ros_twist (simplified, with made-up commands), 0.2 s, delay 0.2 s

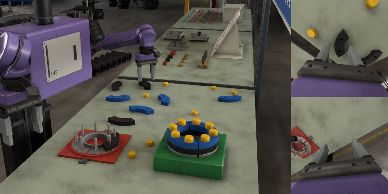R 350 -421 181, 0 0 -100, -16 -99 0, 76. L 211 479 46, 0 -1 -100, -61 -79 0, 57. Base. Camera 1011 -991 595, -45 82 -36, 88 48 0

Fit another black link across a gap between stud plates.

right_twist: {linear: {x: 0.000, y: 0.000, z: 0.000}, angular: {x: 0.00, y: 0.00, z: 0.00}}
right_gripper: {position: 0.076}
left_twist: {linear: {x: -0.001, y: 0.000, z: -0.015}, angular: {x: 0.00, y: 0.00, z: 0.00}}
left_gripper: {position: 0.056}
cmd_vel: {linear: {x: 0.000, y: 0.000}, angular: {z: 0.00}}
